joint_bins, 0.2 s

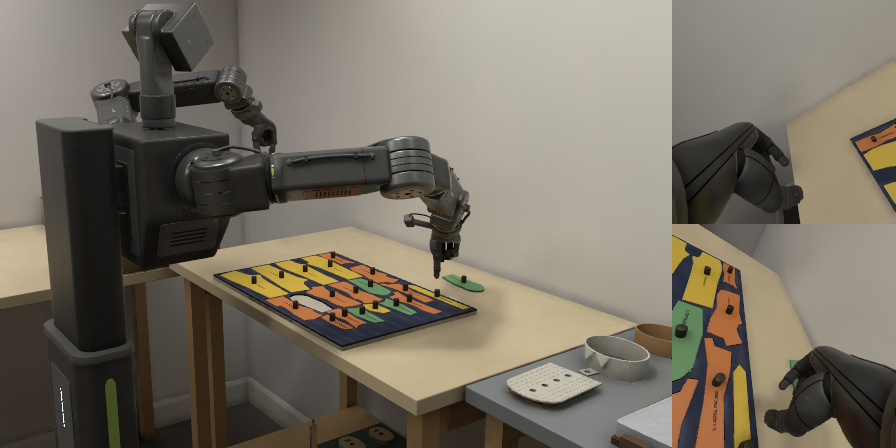R joints 99 37 -121 79 119 -31 -21, 616 -148 909, -2 2 -100, 67 74 0, 16, tips 13 19 105, 13 60 106, 5 37 62, -8 34 55, -18 33 50. L joints 145 74 -126 125 78 -81 66, 458 320 1121, 0 0 -100, -96 -30 0, 16, tips 12 -20 104, 12 -59 106, 6 -37 63, -8 -34 55, -18 -33 50. Torso joints 713. Base. Camera -525 -1407 1432, 55 80 -24, 82 -57 0

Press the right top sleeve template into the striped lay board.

136 106 108 117 78 136 234 52 128 128 128 128 128 128 128 128 128 128 128 128 128 128 128 128 128 128 128 128 128 128 49 128 128 128 128 128 128 128 128 128 128 128 128 128 128 128 128 128 128 128
